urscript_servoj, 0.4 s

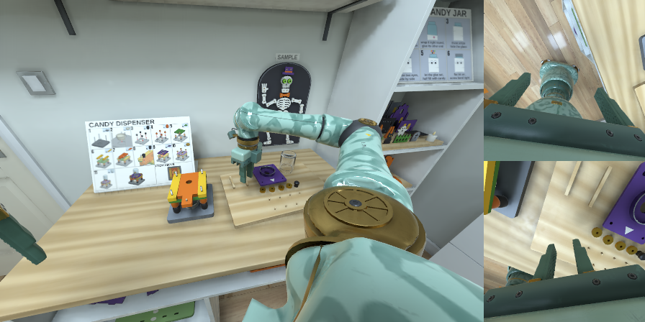R joints 86 97 -69 116 134 -115 65, 361 -480 131, 0 2 -100, -12 -99 -2, 29. L joints 140 15 -100 98 161 -105 111, 412 18 285, 0 0 -100, 0 -100 0, 110. Torso joints 262. Base. Head -60 32. Camera 144 -78 479, 43 -73 -53, -86 -51 0
servoj([1.5003, 1.6920, -1.2048, 2.0325, 2.3341, -2.0137, 1.1393]) # right
rq_move(187) # right
servoj([2.4480, 0.2648, -1.7498, 1.7085, 2.8057, -1.8292, 1.9389]) # left
rq_move(0) # left
set_torso([0.262])
set_base([0.000, 0.000, 0.0000])
set_head([-1.0392, 0.5546])

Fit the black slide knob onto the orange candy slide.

servoj([1.5933, 1.9319, -1.3906, 1.9644, 2.2606, -1.9018, 0.4576]) # right
servoj([2.4497, 0.2642, -1.7498, 1.7078, 2.8069, -1.8305, 1.9394]) # left
set_base([0.000, 0.000, -0.0003])
